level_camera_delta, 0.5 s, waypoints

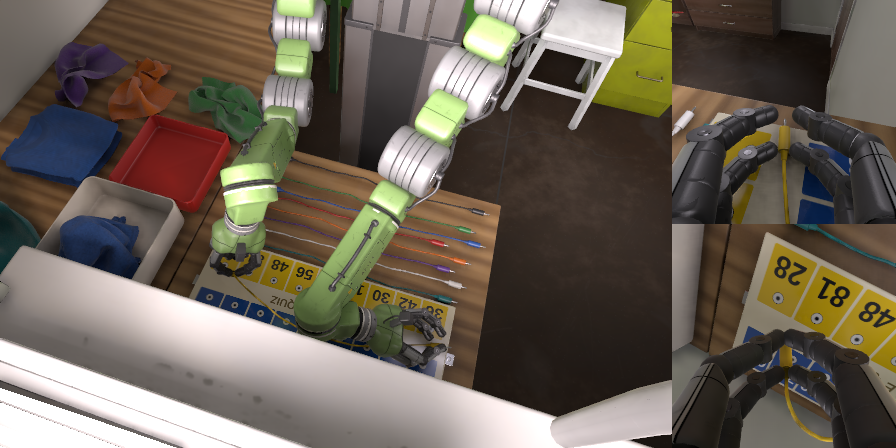R -187 818 358, -27 96 -9, 95 28 13, 0, tips 18 -5 147, 18 7 147, -18 11 147, -18 -7 147. L 207 865 218, 88 46 -7, -8 0 -100, 11, tips 18 14 146, 18 -13 146, -18 -13 146, -18 13 146. Base. Camera 942, 2 88 48, 100 -2 0

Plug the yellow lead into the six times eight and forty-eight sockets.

R500500501t500504498i500493497m500493497r500506497 L500512500500500501504t500501501i500497501m500497501r500503501 B500500500
